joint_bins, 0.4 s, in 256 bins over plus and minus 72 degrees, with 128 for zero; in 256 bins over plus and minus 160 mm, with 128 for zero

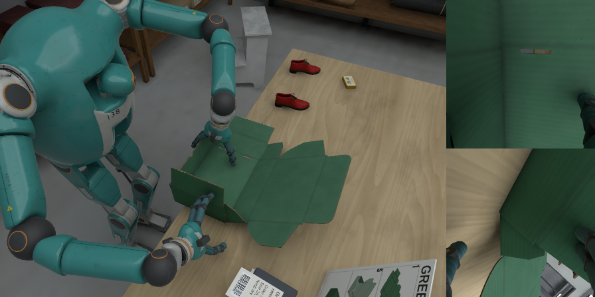R joints 42 51 -20 74 111 -72 -111, 542 -227 883, 18 84 -52, -50 53 69, 125, tips 0 -71 145, 12 70 147, -12 71 146. L joints 86 35 -81 87 -90 82 61, 435 47 829, -16 1 -99, 98 -14 -16, 126, tips 0 75 146, 12 -76 146, -12 -74 147. Torso joints 472. Base. Camera 721 -621 1674, -23 62 -75, 94 34 -1

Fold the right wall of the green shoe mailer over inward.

126 112 137 108 142 119 99 251 128 128 128 128 128 128 128 128 129 128 128 128 128 128 128 128 236 128 128 127 128 129 128 128 128 128 128 128 128 128
